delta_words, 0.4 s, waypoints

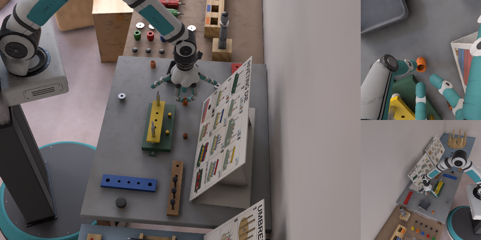R 11 1289 1135, 0 100 0, 7 0 -100, 31, tips 0 -23 146, 113 -36 129, 14 19 147, -14 19 147, -113 -36 129. Base. Camera 1346, 0 79 62, 100 0 0

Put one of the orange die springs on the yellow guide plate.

R right 1 down 24 close 1t500500500i500500500m500500500r501499500l500500500 B500500500
